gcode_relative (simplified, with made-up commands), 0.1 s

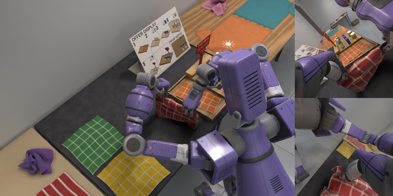R 336 110 161, 0 0 -100, -34 94 0, 0, tips 15 38 125, 21 50 126, 3 48 126, -12 47 122. L 504 171 160, 0 0 -100, -34 94 0, 0, tips 13 -40 125, 21 -53 126, 1 -50 127, -12 -47 122. Base. Camera -282 653 1256, 57 -29 -77, -48 -88 -3

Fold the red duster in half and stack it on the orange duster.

T1 G91 G1 X-2.5 Y8.2 Z-7.8 A0.3 B0.4 C0.0 S0.0
T2 G91 G1 X-2.6 Y7.9 Z-8.0 A0.4 B0.1 C0.0 S0.0
